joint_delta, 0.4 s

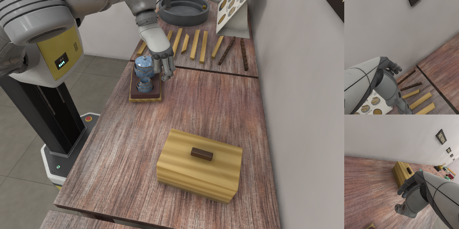R joints 120 47 -93 103 -89 100 -57, 548 -95 184, 2 -1 -100, 64 -76 2, 26, tips 15 29 134, 25 72 135, 7 71 135, -11 44 71. L joints 91 77 -53 115 83 -89 59, 622 281 307, 3 0 -100, -100 0 -3, 104, tips 9 10 133, 25 -112 135, 6 -113 135, -11 -113 131. Torso joints 572. Camera 682 -624 608, -12 64 -76, 98 22 3

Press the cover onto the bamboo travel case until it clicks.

R493541421400503507485500t500500500i500500500m500500500r500500500 L499501500501500500500500
